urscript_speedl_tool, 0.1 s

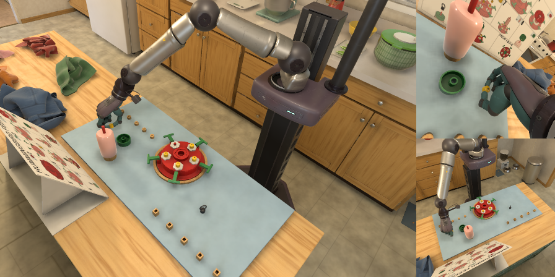R -322 807 836, 0 100 0, -82 -1 -57, 4, tips 18 32 106, 18 60 108, 6 44 67, -10 40 59, -21 39 54. Base. Camera 843, 6 71 71, 100 -9 0

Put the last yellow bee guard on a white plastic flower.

speedl(in_tool([0.180, -0.137, -0.039, 0.00, 0.00, 0.00]), a=5)
rq_move(255)
set_thumb([0.000, 0.000, 0.000])
set_index([0.000, 0.000, 0.000])
set_middle([0.000, 0.000, -0.017])
set_ring([0.000, 0.000, 0.000])
set_little([-0.001, 0.010, -0.010])
set_base([0.000, 0.000, 0.00])
